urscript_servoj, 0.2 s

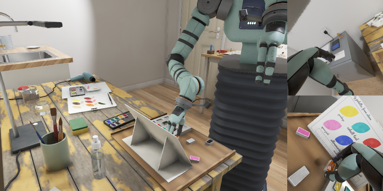R joints 16 28 -34 92 20 -81 84, 464 -229 790, 1 -2 -100, 95 -32 1, 15, tips 13 19 105, 13 57 105, 6 37 58. L joints 68 16 -41 82 66 -116 94, 566 -3 1089, 0 0 -100, -100 0 0, 81, tips 13 10 103, 18 -89 104, 3 -89 105. Torso joints 341. Base. Camera 1067 -34 1209, -81 -44 -37, -48 88 -1
servoj([0.2838, 0.4820, -0.5942, 1.6121, 0.3561, -1.4139, 1.4707]) # right
rq_move(207) # right
set_thumb([0.013, 0.019, 0.105]) # right
set_index([0.013, 0.057, 0.105]) # right
set_middle([0.006, 0.037, 0.058]) # right
servoj([1.1895, 0.2722, -0.7173, 1.4253, 1.1443, -2.0247, 1.6325]) # left
rq_move(0) # left
set_thumb([0.013, 0.010, 0.103]) # left
set_index([0.018, -0.089, 0.104]) # left
set_middle([0.003, -0.089, 0.105]) # left
set_torso([0.341])
set_base([0.000, 0.000, 0.0000])

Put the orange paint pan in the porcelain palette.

servoj([0.1909, 0.5270, -0.5524, 1.7462, 0.3561, -1.5126, 1.4922]) # right
rq_move(253) # right
set_thumb([0.013, 0.028, 0.103]) # right
set_index([0.014, 0.049, 0.104]) # right
set_middle([0.005, 0.037, 0.055]) # right
set_base([0.000, 0.000, 0.0004])
